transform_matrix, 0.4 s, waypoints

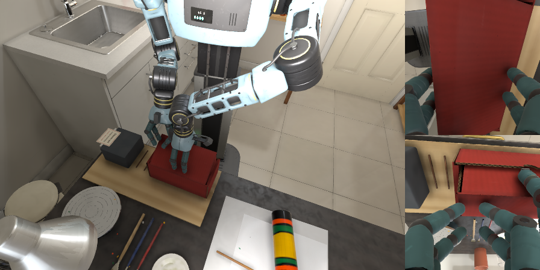R 373 -116 167, 34 -3 -94, 9 100 0, 17, tips 18 -17 131, 19 16 131, -19 17 131, -19 -16 131. L 389 -30 129, -2 0 -100, 100 -9 -2, 88, tips 19 53 132, 19 -51 131, -19 -53 131, -19 51 131. Base. Camera 827 102 785, -64 -11 -76, -21 98 4
right matrix: -0.935 0.092 0.341 0.373 0.087 0.996 -0.028 -0.116 -0.343 0.003 -0.939 0.167; gripper: 0.017; thumb: 0.018 -0.017 0.131; index: 0.019 0.016 0.131; middle: -0.019 0.017 0.131; ring: -0.019 -0.016 0.131
left matrix: 0.095 0.995 -0.020 0.389 0.996 -0.095 0.005 -0.030 0.003 -0.021 -1.000 0.129; gripper: 0.088; thumb: 0.019 0.053 0.132; index: 0.019 -0.051 0.131; middle: -0.019 -0.053 0.131; ring: -0.019 0.051 0.131
base: 0.000 0.000 0.000

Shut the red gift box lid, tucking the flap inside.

right matrix: -0.936 0.090 0.340 0.360 0.085 0.996 -0.030 -0.115 -0.342 0.001 -0.940 0.139; gripper: 0.019; index: 0.019 0.018 0.132
left matrix: 0.092 0.995 -0.039 0.390 0.969 -0.098 -0.227 -0.006 -0.230 -0.017 -0.973 0.163; gripper: 0.112; thumb: 0.019 0.065 0.132; index: 0.019 -0.067 0.131; middle: -0.019 -0.066 0.131; ring: -0.019 0.066 0.131
